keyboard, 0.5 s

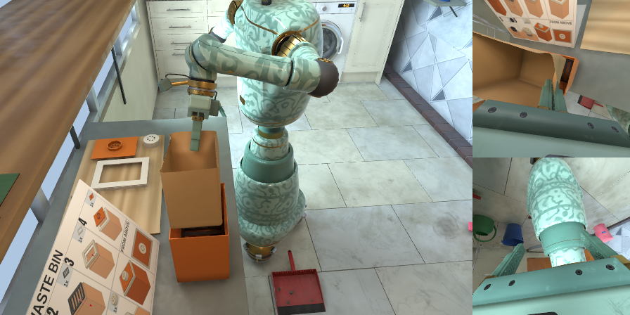R -97 983 1494, 50 77 -40, 63 -1 78, 110. L -96 490 639, -14 89 -44, -8 43 90, 2. Base. Camera 1672, 0 64 77, 100 -1 0

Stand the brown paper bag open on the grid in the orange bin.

L> a2 f19 w5 x2
